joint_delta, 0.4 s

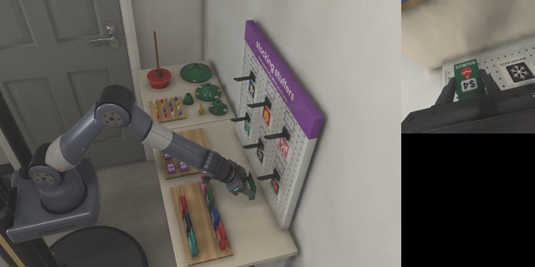R joints 18 50 75 34 19 -46, 695 -166 138, 64 -2 -77, 3 100 0, 55. Torso joints 527. Base. Camera 336 -869 1177, 18 68 -71, 97 -26 0

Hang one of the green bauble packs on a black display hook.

R493529450459515548498 B500500500
